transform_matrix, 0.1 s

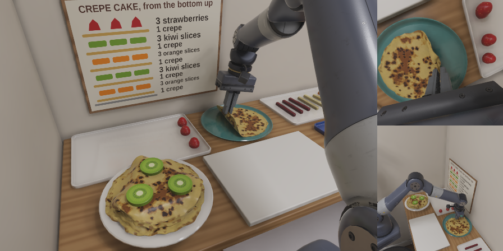R 555 -293 56, 7 17 -98, 42 89 19, 5. Base. Camera 107 256 437, 64 -55 -53, -65 -76 -1
matrix: -0.904 0.421 0.075 0.555 0.428 0.887 0.172 -0.293 0.006 0.187 -0.982 0.056; gripper: 0.005
base: 0.000 0.000 0.000

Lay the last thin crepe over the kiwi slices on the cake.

matrix: -0.904 0.412 0.114 0.546 0.428 0.871 0.242 -0.311 0.000 0.267 -0.964 0.072; gripper: 0.006
